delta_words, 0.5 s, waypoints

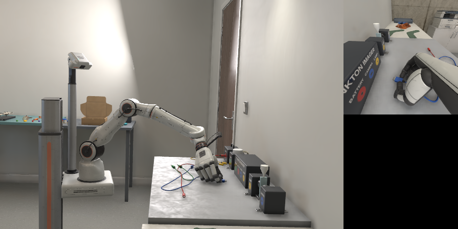R 263 508 1687, 51 85 -14, -26 -1 -97, 4, tips 25 48 154, 26 84 157, 9 61 106, -14 57 94, -30 56 85. Base. Camera 507, 0 11 99, 100 -3 0

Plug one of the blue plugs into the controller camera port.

R down 1 tipaway 0 close 4t500509496i501492495m500500492r500500494l501501494 B500500500
